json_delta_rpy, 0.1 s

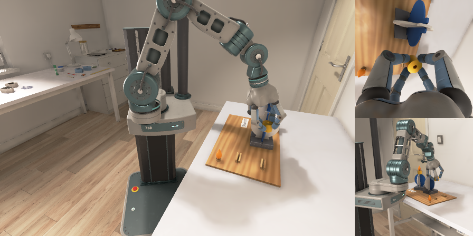R 292 428 155, 10 34 -94, 87 43 24, 33, tips 0 -26 157, 26 0 157, 0 27 157, -27 0 157. Base. Camera 846 27 503, -88 10 -47, 12 99 -1

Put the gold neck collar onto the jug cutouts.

{"arm": {"position": {"x": -13.2, "y": 10.4, "z": 12.6}, "grip": 0.12}}
